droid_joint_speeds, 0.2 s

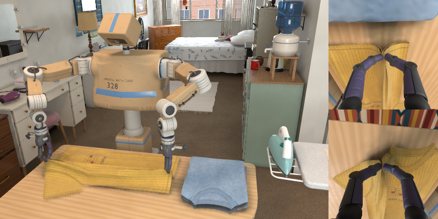R joints 94 32 -115 80 -67 6 -43, 439 -306 72, -1 0 -100, -100 -3 1, 1, tips 0 -11 144, 0 6 143. L joints 96 37 -118 89 -66 5 -37, 415 322 74, -1 0 -100, 100 3 -1, 1, tips 0 11 144, 0 -7 143. Torso joints 535. Base. Camera 1523 600 831, -90 -24 -37, -24 97 -3

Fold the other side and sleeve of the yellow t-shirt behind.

[0.27, 0.13, 0.11, 0.32, -0.32, 0.15, 0.13, 1.00, 0.000, 0.000, 0.000, 0.000, 0.000, 0.000, 0.27, 0.14, 0.11, 0.34, -0.31, 0.16, 0.15, 1.00, 0.000, 0.000, 0.000, 0.000, 0.000, 0.000, 0.000, 0.000, 0.000, 0.00]
